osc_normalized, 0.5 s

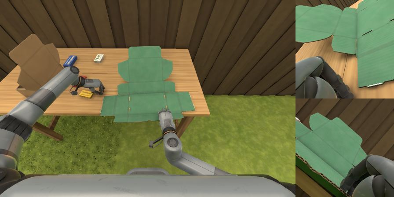R 433 -79 28, 55 1 -84, 84 6 54, 1, tips 17 41 121, 24 57 123, 6 59 124, -13 56 120. L 620 324 16, 3 -7 -100, -49 87 -8, 0, tips 15 -41 121, 24 -52 125, 6 -51 125, -13 -51 121. Base. Head 0 54. Camera 122 0 644, 59 0 -81, 0 -100 0

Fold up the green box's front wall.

[0.173, 0.012, 0.061, -0.053, 0.561, 0.050, 1.00, 0.000, 0.000, 0.000, 0.000, 0.000, 0.000, 0.000, 0.000, 0.000, 0.000, 0.000, 0.000, 0.048, 0.021, 0.000, 0.003, -0.005, 0.028, 1.00, 0.000, 0.000, 0.000, 0.001, 0.004, -0.006, 0.000, 0.000, 0.000, 0.000, 0.000, 0.000, 0.000, 0.000, 0.000, 0.000, 0.000]
